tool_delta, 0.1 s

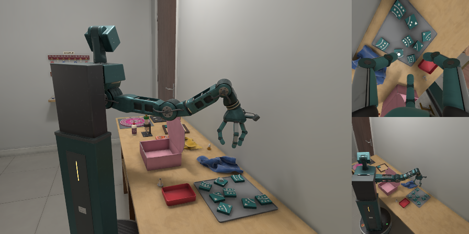R 251 387 896, -6 97 -23, -90 -15 -41, 65, tips 0 -41 152, 35 20 152, -35 20 152. Base. Camera 1420, 0 29 96, 100 -2 0

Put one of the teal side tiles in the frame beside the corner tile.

R511503566503503500499t500500500i500500500m500500500 B500500500
